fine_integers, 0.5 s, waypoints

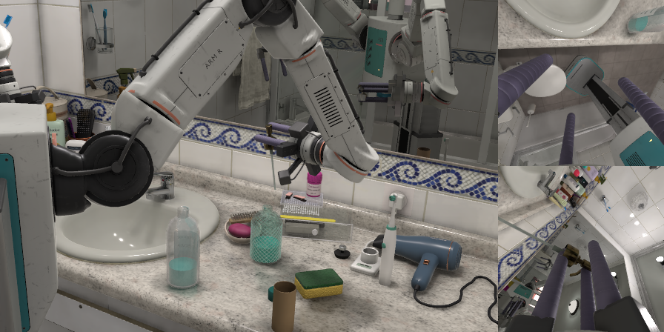R 449 -629 1180, 91 41 -6, -41 91 2, 37. L 566 -95 1137, -22 -21 -95, -54 -79 30, 116. Camera -753 -169 1551, 89 -31 -33, -32 -95 4
44946,-62878,118040,-3315,16051,3391,3699,56577,-9461,113743,27279,-8602,-2214,11600

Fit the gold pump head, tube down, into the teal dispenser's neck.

45072,-63178,116222,-1066,15887,3429,3335,56590,-9467,113788,27278,-8598,-2214,11600
